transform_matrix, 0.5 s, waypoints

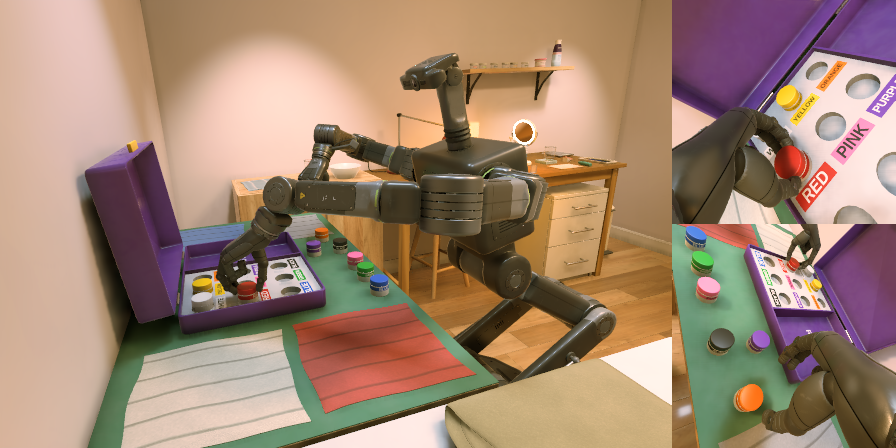R 411 -243 124, 0 0 -100, 71 70 0, 61, tips 15 9 124, 24 85 125, 6 85 125, -10 40 67, -22 39 60. L 674 125 66, 0 0 -100, -94 34 0, 34, tips 14 -21 124, 24 -70 125, 6 -69 125, -10 -43 56, -22 -42 51. Base. Camera 711 907 440, -28 -91 -31, -95 31 -4
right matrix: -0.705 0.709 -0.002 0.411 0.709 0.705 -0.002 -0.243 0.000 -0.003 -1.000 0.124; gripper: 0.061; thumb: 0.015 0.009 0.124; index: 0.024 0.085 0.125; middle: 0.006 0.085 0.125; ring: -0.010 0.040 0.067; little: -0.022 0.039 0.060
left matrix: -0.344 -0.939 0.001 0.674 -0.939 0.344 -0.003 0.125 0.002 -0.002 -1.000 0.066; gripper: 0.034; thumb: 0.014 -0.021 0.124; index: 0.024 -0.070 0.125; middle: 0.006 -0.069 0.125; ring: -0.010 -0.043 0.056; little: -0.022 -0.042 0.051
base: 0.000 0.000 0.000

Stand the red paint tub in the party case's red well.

right matrix: -0.705 0.709 -0.002 0.412 0.709 0.705 -0.003 -0.242 0.000 -0.004 -1.000 0.123; gripper: 0.062; ring: -0.010 0.041 0.066; little: -0.021 0.039 0.059
left matrix: -0.344 -0.939 0.001 0.674 -0.939 0.344 -0.003 0.125 0.003 -0.002 -1.000 0.060; gripper: 0.020; thumb: 0.015 -0.030 0.123; index: 0.023 -0.065 0.124; middle: 0.006 -0.065 0.124; little: -0.021 -0.041 0.051
